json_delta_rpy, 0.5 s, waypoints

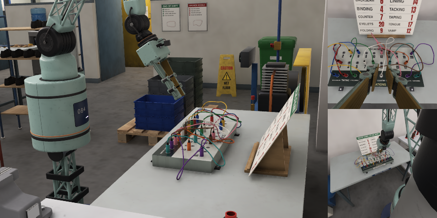R 651 -50 250, 52 -2 -86, -11 -99 -4, 24. Base. Camera 1190 -1620 633, -35 90 -26, 94 35 -4

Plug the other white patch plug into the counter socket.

{"arm": {"position": {"x": 18.4, "y": -15.2, "z": 54.1}, "rotation": {"roll": -2.9, "pitch": -1.6, "yaw": 6.7}, "grip": 0.60}, "base": {"forward": 0.0, "left": 0.1, "turn_left": 0.0}}
